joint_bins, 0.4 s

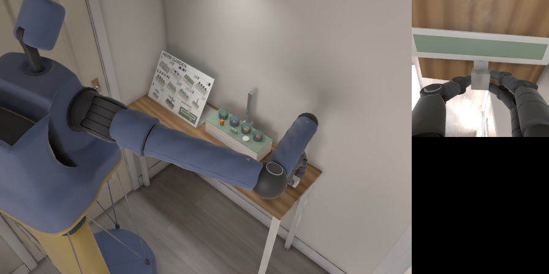R joints 33 78 -44 84 -79 -16 101, 587 -822 73, -1 -12 -99, 98 -18 1, 31, tips 0 -28 176, 15 26 178, -15 26 177. Torso joints 825. Base. Camera -536 -935 1441, 61 32 -72, 47 -88 0

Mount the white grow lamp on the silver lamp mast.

146 134 125 153 110 133 114 28 128 128 128 128 128 128 128 128 128 128 128 128 128
